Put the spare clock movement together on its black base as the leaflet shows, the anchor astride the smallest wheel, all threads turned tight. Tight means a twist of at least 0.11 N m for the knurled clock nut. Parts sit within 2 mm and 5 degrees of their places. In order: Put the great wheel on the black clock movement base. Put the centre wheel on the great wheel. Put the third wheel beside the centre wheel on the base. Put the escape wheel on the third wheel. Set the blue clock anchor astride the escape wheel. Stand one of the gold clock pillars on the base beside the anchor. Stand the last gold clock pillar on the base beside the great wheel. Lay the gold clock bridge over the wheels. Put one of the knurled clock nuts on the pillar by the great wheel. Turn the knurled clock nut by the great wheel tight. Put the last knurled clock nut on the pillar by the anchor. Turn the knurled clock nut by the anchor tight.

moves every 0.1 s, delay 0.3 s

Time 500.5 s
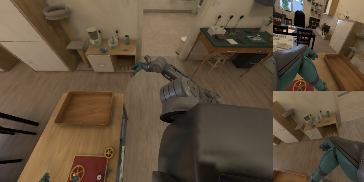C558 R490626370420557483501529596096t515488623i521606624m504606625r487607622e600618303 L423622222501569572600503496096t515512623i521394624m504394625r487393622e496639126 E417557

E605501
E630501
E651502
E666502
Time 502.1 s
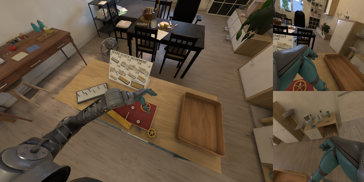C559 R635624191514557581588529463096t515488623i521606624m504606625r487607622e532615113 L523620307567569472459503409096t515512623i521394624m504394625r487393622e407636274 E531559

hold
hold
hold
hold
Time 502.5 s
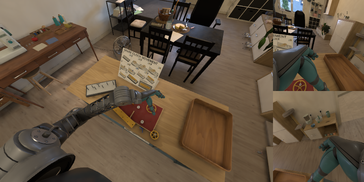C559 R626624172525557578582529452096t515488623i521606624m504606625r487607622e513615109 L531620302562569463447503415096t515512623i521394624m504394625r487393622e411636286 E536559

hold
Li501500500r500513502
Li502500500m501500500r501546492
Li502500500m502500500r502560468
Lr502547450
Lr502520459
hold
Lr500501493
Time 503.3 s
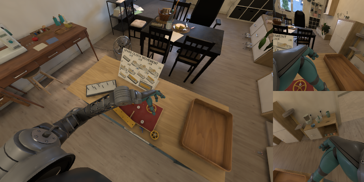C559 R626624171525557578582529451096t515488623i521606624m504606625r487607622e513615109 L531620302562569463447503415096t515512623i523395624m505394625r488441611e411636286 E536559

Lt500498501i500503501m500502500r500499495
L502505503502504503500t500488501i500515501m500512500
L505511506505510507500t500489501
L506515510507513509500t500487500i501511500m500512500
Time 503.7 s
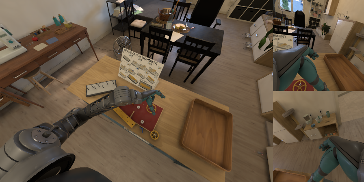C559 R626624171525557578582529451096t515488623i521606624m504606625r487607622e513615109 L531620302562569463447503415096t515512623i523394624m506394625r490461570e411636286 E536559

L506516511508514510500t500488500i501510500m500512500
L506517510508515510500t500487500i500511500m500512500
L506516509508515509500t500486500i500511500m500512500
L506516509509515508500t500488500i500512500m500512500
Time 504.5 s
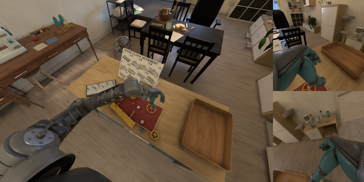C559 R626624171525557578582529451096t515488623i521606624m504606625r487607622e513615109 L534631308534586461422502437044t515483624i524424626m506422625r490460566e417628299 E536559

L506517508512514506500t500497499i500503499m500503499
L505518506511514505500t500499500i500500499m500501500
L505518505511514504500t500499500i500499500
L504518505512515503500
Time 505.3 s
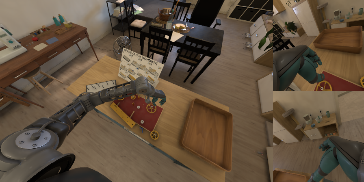C559 R626624171525557578582529451096t515488623i521606624m504606625r487607622e513615109 L537646315506598483403501474027t515474624i524432625m506432625r490460566e425623306 E536559

L502520501513515500500
L501520501513515500500
L501520501512514500500
L500520500512514499500
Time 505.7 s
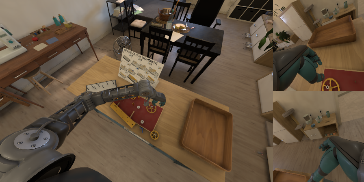C559 R626624171525557578582529451096t515488623i521606624m504606625r487607622e513615109 L538654317501600499400501495027t515474624i524432625m506432625r490460566e426623307 E536559

L500521499512514498500
L499521499512515497500
L499521499512514496500
L499515500508510497500
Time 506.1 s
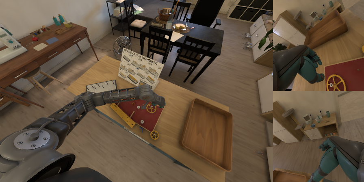C559 R626624171525557578582529451096t515488623i521606624m504606625r487607622e513615109 L538662318503599517401500516027t515474624i524432625m506432625r490460566e425623307 E536559

hold
L501500500501501500500
hold
hold
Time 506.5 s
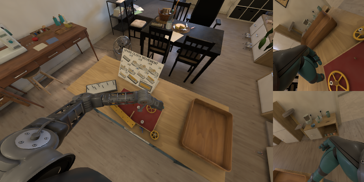C559 R626624171525557578582529451096t515488623i521606624m504606625r487607622e513615109 L538670318511595531406500534027t515474624i524432625m506432625r490460566e422623306 E536559

hold
hold
L500500500
hold
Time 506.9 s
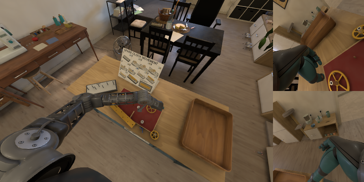C559 R626624171525557578582529451096t515488623i521606624m504606625r487607622e513615109 L538670318511594531406500535027t515474624i524432625m506432625r490460566e422623306 E536559

hold
L495500505
L490501511
L486506516
L485512516
L490516510499500500500
L495516504
L499511501
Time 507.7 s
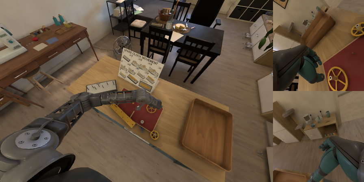C559 R626624171525557578582529451096t515488623i521606624m504606625r487607622e513615109 L535671322511594531406500535027t515474624i524432625m506432625r490460566e420622306 E536559

hold
L500501500
hold
L500501500t500496500i500505500m500505500
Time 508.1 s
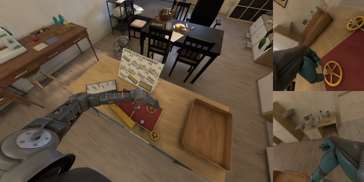C559 R626624171525557578582529451096t515488623i521606624m504606625r487607622e513615109 L532676325512595530406500535027t515474624i524432625m506432625r490460566e418622306 E536559

L500506500
L500511500t500496500i500506500m500506500
L500515500t500496500i500506500m500506500
L501515500i500506500m500506500
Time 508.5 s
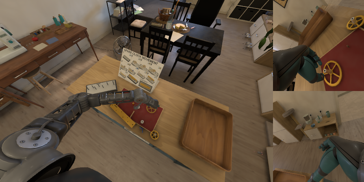C559 R626624171525557578582529451096t515488623i521606624m504606625r487607622e513615109 L532677325511595531406500535022t515472624i524434626m506434626r490460566e418622306 E536559

L500513500t500496500i500506500m500506500
L500509500t500496500i500506500m500506500
Lt500496500i500506500m500506500
Lt500499500i499502499m500501499
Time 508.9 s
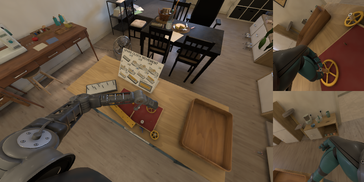C559 R626624171525557578582529451096t515488623i521606624m504606625r487607622e513615109 L532683325511595530406500535011t515468624i524442626m506442626r490460566e418624304 E536559

Lt500495498i499503498m500502498r500500499
Lt501490497i498504498m499503498r500500497
Lt501488496i499505498m499504498
L500500500t501490497i499506498r500500497
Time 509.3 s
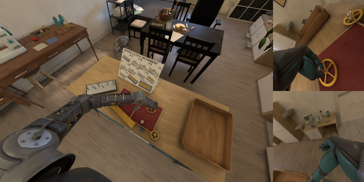C559 R626624171525557578582529451096t515488623i521606624m504606625r487607622e513615109 L532684325511595530406500535005t515466625i524446626m506446626r490460566e419624304 E536559

Lt501490497i499507498m500506498r500500497
hold
Lm500505498r500500497
hold
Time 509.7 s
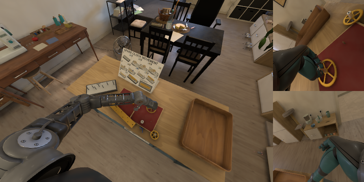C559 R626624171525557578582529451096t515488623i521606624m504606625r487607622e513615109 L532684325511595531406500535003t515464624i524445626m506446625r490460563e419624304 E536559

Lr500499497
hold
L500499500
L500493500r500499498
L500485500
L499474501500498500500
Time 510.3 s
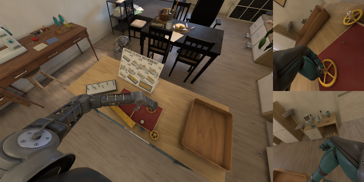C559 R626624171525557578582529451096t515488623i521606624m504606625r487607622e513615109 L532684325511595531406500535003t515464624i524446626m506447625r490459558e419624304 E536559

L497466502500495500500
L490458507500491500500
L482456511499489500500
L468465519499488500500
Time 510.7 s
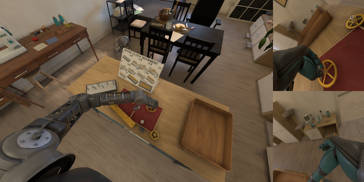C559 R626624171525557578582529451096t515488623i521606624m504606625r487607622e513615109 L532677325511595531406500533002t515464624i524446626m506447625r490458556e418623305 E536559

L458478524499487500500
L451490528499487500500
L450497528498487500500
L449500529498487500500
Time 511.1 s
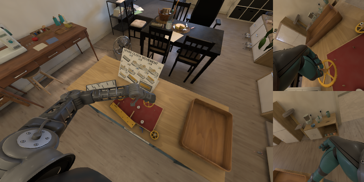C559 R626623171525557578582529452096t515488623i521606624m504606625r487607622e513615109 L522661331506595532402501518002t515464624i524446626m506447625r490458556e410618307 E536559

L449501529499487500500i498507497r500499500
L449501529499487500500
L449501529499487499500
L449500529499487499500
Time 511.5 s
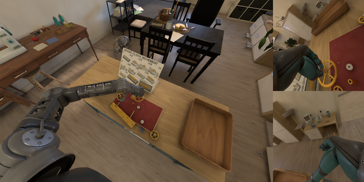C559 R626623171525557578582529452096t515488623i521606624m504606625r487607622e513615109 L502660342501595530400501500002t515464624i524446626m506447625r490458556e393609305 E536559

L449500530499487500500
L449500530499487500500
L449500529499487500500
L448500529499487500500
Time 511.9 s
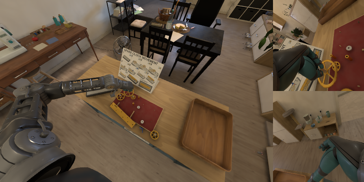C559 R626624171525557578582529451096t515488623i521606624m504606625r487607622e513615109 L480660354497596529402502481002t515464624i524446625m506447625r490457556e380595302 E536559

L448501529499487499500
L449501529500487499500
L449500529500487499500
L450500528499487500500
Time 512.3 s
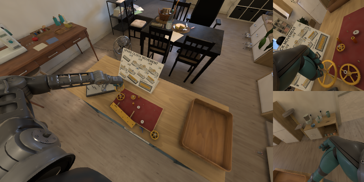C559 R626624171525557578582529451096t515488623i521606624m504606625r487607622e513615109 L459660366492596526407502464002t515464624i524446625m506447625r490457556e372579300 E536559

L452501527499487500500
L459503523500489500500
L466505519500491500500
L477508513500494500500
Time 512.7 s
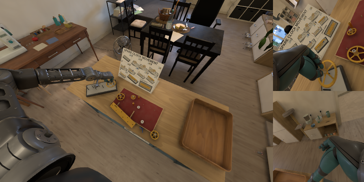C559 R626624171525557578582529451096t515488623i521606624m504606625r487607622e513615109 L438660377489596524415503447002t515464624i524446625m506447625r490457556e370567299 E536559

L487510508500496500500
L495507503500497500500
L498503501
hold
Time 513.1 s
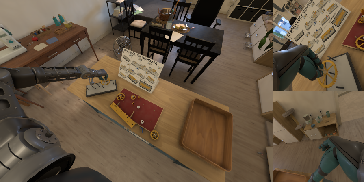C559 R626624171525557578582529451096t515488623i521606624m504606625r487607622e513615109 L426662384487597522422504438002t515464624i524447625m506447625r490457556e370565299 E536559

hold
hold
L502500501
L503502502
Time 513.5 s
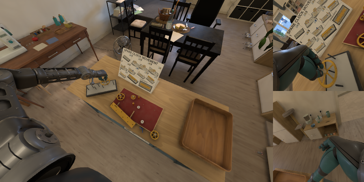C559 R626624171525557578582529451096t515488623i521606624m504606625r487607622e513615109 L425663385486597522423504436002t515464624i524447625m506447625r490457556e370567299 E536559

L504502502
L504503501501500500500
L503502501
L503503501
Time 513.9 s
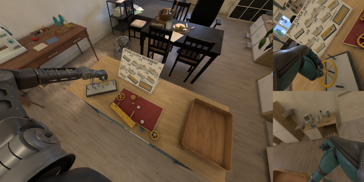C559 R626624171525557578582529451096t515488623i521606624m504606625r487607622e513615109 L426664385486597522423504436002t515464624i524447625m506447625r490457556e370568299 E536559

L502503501
L501503501
L500503500
L500503500
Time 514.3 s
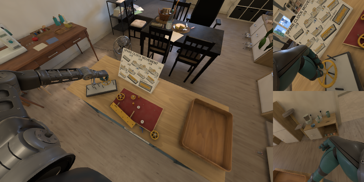C559 R626624171525557578582529451096t515488623i521606624m504606625r487607622e513615109 L427665385486596523423504436002t515464624i524447625m506447625r490457556e370570299 E536559

L500503500
L500503500
L500504500
L500505500t502489497
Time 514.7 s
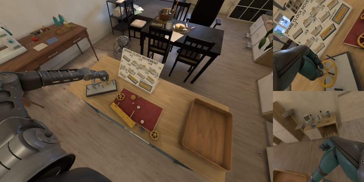C559 R626624171525557578582529451096t515488623i521606624m504606625r487607622e513615109 L427667385486596523423504436002t515464624i524447625m506447625r490457556e371572299 E536559

L500506500
L500506500
L500506500
L500506500
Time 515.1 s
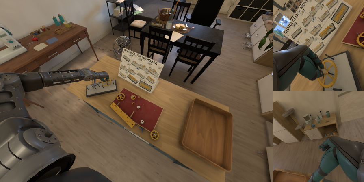C559 R626624171525557578582529451096t515488623i521606624m504606625r487607622e513615109 L427668385486596523423504436002t515464624i524446625m506447625r490457556e371573299 E536559

L500506500500501499500
L500505500
L500505500500500500500
L501505501
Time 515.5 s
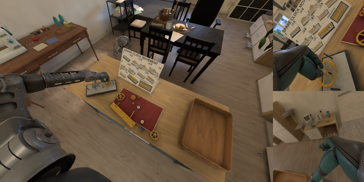C559 R626624171525557578582529451096t515488623i521606624m504606625r487607622e513615109 L427671385486596523423504436002t515464624i524446625m506447625r490457556e371576299 E536559

L501506500
L500506500
L500506500
L500506500
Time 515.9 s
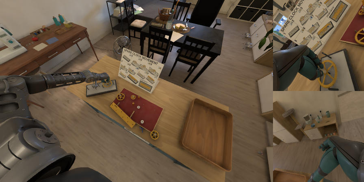C559 R626624171525557578582529451096t515488623i521606624m504606625r487607622e513615109 L427673386487596523423504436002t515464624i524447625m506447625r490457556e371578299 E536559

L500506500
L500506500
L501506500
L501504500
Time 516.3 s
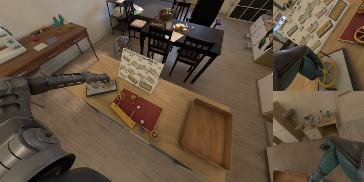C559 R626624171525557578582529451096t515488623i521606624m504606625r487607622e513615109 L427676385487596523423504436002t515464624i524447625m506447625r490457556e372580299 E536559

L500502500
hold
hold
Lt502490497i498506498m500503498
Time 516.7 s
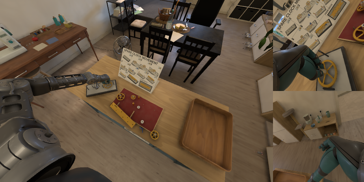C559 R626624171525557578582529451096t515488623i521606624m504606625r487607622e513615109 L427678385487596523423504436002t515464624i524447625m506447625r490457556e372582299 E536559

Lt501496499i499502499m500501499
Lt500501500i500499500m500499500
Lt500503500i500498500m500498500
Lt500505500i500496500m500496500
Lt500512500i500486500m500485500r500501504
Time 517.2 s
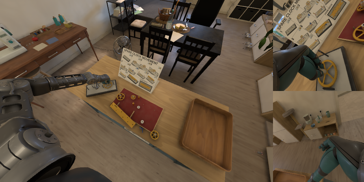C559 R626624171525557578582529451096t515488623i521606624m504606625r487607622e513615109 L427678385487596523423504436004t515465624i524446626m506446625r490457556e372582299 E536559

Lt500508500i500488500m500487500r500501505
Lt500504500m500492500r500501505
Lm500499500r500501505
Lt500499500r500501505
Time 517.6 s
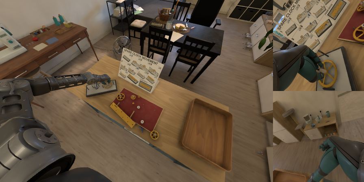C559 R626624171525557578582529451096t515488623i521606624m504606625r487607622e513615109 L427678385487596523423505436022t515473624i524436626m506436625r490458558e372582299 E536559

Lr500501504
hold
L500498500
L500492500
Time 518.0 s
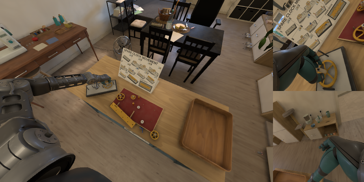C559 R626624171525557578582529451096t515488623i521606624m504606625r487607622e513615109 L427678385487596523423504436027t515475624i524432626m506432625r490459565e372582299 E536559

L501484500
L504477496500503500500
L509473490500506501500
L519477479500510501500
L529486469501513502500
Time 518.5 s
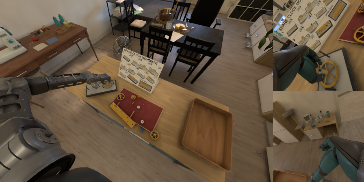C559 R626624171525557578582529451096t515488623i521606624m504606625r487607622e513615109 L427675385487596523423505437027t515474624i524432626m506432625r490460566e372579299 E536559

L535495462501515502500
L537498461500516502500
L537500462500516501500
L536502463501515501500
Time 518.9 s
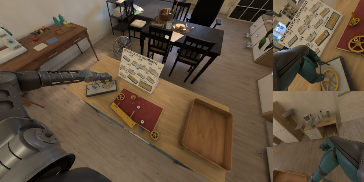C559 R626624171525557578582529451096t515488623i521606624m504606625r487607622e513615109 L435666378488596525415503447027t515474624i524432626m506432625r490460566e370569299 E536559

L533506465501514501500
L529509469501513501500
L521514478500511501500
L512517488500508501500
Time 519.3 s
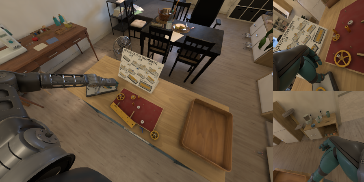C559 R626624171525557578582529451096t515488623i521606624m504606625r487607622e513615109 L450666363492595529406502467027t515474624i524432626m506432625r490460566e370570299 E536559

L505513495500505501500
hold
hold
hold
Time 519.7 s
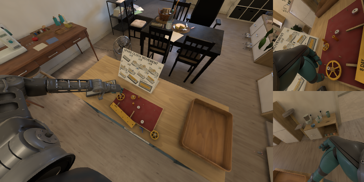C559 R626624171525557578582529451096t515488623i521606624m504606625r487607622e513615109 L459671353494595531402500482027t515474624i524432626m506432625r490460566e371578299 E536559

hold
hold
L502505500t500495500i499506500m500505500
L505510501
L506513501t500498500i500502500m500501500
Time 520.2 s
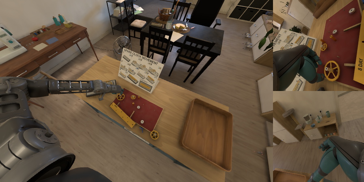C559 R626624171525557578582529451096t515488623i521606624m504606625r487607622e513615109 L459673353495595531401500484027t515474624i524432626m506432625r490460566e371579299 E536559

L506512501500499499500t500493499i500503499m500503499r500500499
L503513500t500498499m500502499r501500500
L501514500t500495499i500504499m500504499r500500499
L500515500t500502501i500499501m500500501r500500501
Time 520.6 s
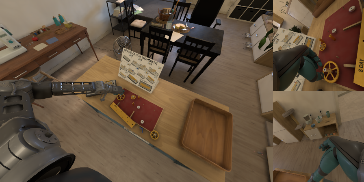C559 R626623171525557578582529451096t515488623i521606624m504606625r487607622e513615109 L461677353495595531401500484019t515470624i524436626m506436625r490460566e372584299 E536559

L501513500i500498501m500499501
L500508500
L500503500t500501500
hold
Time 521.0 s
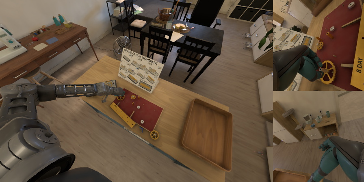C559 R626624171525557578582529451096t515488623i521606624m504606625r487607622e513615109 L462683353495595531401500483015t515468624i524438626m506438625r490460566e374590298 E536559

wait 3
Lt500495500i500506500m500505500
hold
Lt500495500i500507500m500506500
Lt500495500i500507500m500506500
